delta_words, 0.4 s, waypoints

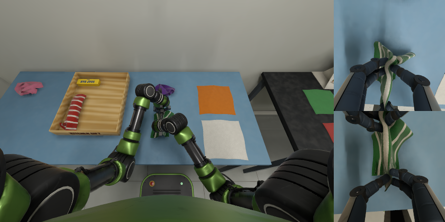R -29 747 312, 1 95 31, 100 -2 1, 0, tips 0 -7 143, 12 9 145, -12 8 145. L -29 748 429, 1 99 10, 100 -1 1, 0, tips 0 8 143, 12 -9 145, -12 -9 145. Base. Head 0 60. Camera 880, 0 87 49, 100 0 0

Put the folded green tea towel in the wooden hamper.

R up 98t500506497i500494498m500495498 L up 98 away 1 close 1t500493497i500505498m500506498 B500500500 E500500
